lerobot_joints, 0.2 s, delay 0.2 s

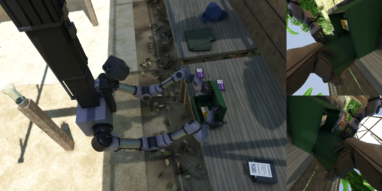R joints 49 -4 79 46 -60 -122, 789 -115 158, 98 9 -17, -9 100 -1, 77, tips 15 2 125, 25 93 127, 5 95 125, -15 93 122, -38 93 108. L joints 50 -1 77 50 -61 -123, 792 126 158, 98 -11 -18, 11 99 0, 79, tips 14 -1 125, 25 -94 127, 5 -96 125, -15 -94 121, -38 -92 108. Torso joints 261. Base. Camera 343 -723 1346, -3 59 -81, 99 -10 -11
{"right_j1.pos": 48.8, "right_j2.pos": -3.6, "right_j3.pos": 79.0, "right_j4.pos": 46.5, "right_j5.pos": -60.2, "right_j6.pos": -121.6, "right_grip.pos": 81, "right_thumb_x.pos": 14.9, "right_thumb_y.pos": 1.6, "right_thumb_z.pos": 125.2, "right_index_x.pos": 24.7, "right_index_y.pos": 92.9, "right_index_z.pos": 126.8, "right_middle_x.pos": 5.0, "right_middle_y.pos": 95.3, "right_middle_z.pos": 125.3, "right_ring_x.pos": -14.9, "right_ring_y.pos": 93.4, "right_ring_z.pos": 121.8, "right_little_x.pos": -37.7, "right_little_y.pos": 93.0, "right_little_z.pos": 107.6, "left_j1.pos": 49.8, "left_j2.pos": -1.4, "left_j3.pos": 77.5, "left_j4.pos": 50.1, "left_j5.pos": -60.9, "left_j6.pos": -122.7, "left_grip.pos": 82, "left_thumb_x.pos": 14.3, "left_thumb_y.pos": -0.9, "left_thumb_z.pos": 125.4, "left_index_x.pos": 24.8, "left_index_y.pos": -94.0, "left_index_z.pos": 126.7, "left_middle_x.pos": 5.0, "left_middle_y.pos": -95.5, "left_middle_z.pos": 125.5, "left_ring_x.pos": -15.0, "left_ring_y.pos": -93.6, "left_ring_z.pos": 121.4, "left_little_x.pos": -37.6, "left_little_y.pos": -92.4, "left_little_z.pos": 107.9, "t1.pos": 260.7, "forward.pos": 0.0, "left.pos": 0.0, "turn_left.pos": 0.0}

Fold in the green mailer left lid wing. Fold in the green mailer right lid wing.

{"right_j1.pos": 47.6, "right_j2.pos": -4.5, "right_j3.pos": 81.0, "right_j4.pos": 44.8, "right_j5.pos": -60.1, "right_j6.pos": -120.2, "right_grip.pos": 58, "right_thumb_x.pos": 15.8, "right_thumb_y.pos": 11.3, "right_thumb_z.pos": 125.5, "right_index_x.pos": 24.6, "right_index_y.pos": 90.1, "right_index_z.pos": 126.8, "right_middle_x.pos": 5.0, "right_middle_y.pos": 92.3, "right_middle_z.pos": 125.3, "right_ring_x.pos": -14.9, "right_ring_y.pos": 90.5, "right_ring_z.pos": 121.8, "right_little_x.pos": -37.7, "right_little_y.pos": 91.0, "right_little_z.pos": 108.6, "left_j1.pos": 48.5, "left_j2.pos": -2.4, "left_j3.pos": 79.8, "left_j4.pos": 47.7, "left_j5.pos": -60.9, "left_j6.pos": -121.2, "left_grip.pos": 70, "left_thumb_x.pos": 15.5, "left_thumb_y.pos": -10.0, "left_thumb_z.pos": 126.0, "left_index_x.pos": 24.8, "left_index_y.pos": -90.9, "left_index_z.pos": 126.8, "left_middle_x.pos": 5.0, "left_middle_y.pos": -93.5, "left_middle_z.pos": 125.5, "left_ring_x.pos": -15.0, "left_ring_y.pos": -91.6, "left_ring_z.pos": 121.4, "left_little_x.pos": -37.6, "left_little_y.pos": -91.4, "left_little_z.pos": 107.9, "t1.pos": 260.7, "forward.pos": 0.1, "left.pos": 0.1, "turn_left.pos": 0.0}
